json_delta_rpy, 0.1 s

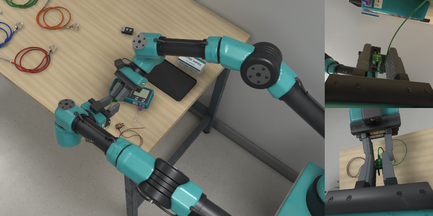R 801 48 137, 11 86 -50, 99 -13 -1, 16. L 805 76 108, -13 -95 -28, 99 -13 -1, 30. Camera 278 622 1400, 26 -43 -87, -81 -58 5

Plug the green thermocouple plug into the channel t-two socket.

{"right": {"grip": 0.00}, "left": {"position": {"x": -0.4, "y": -0.6, "z": -0.6}}}
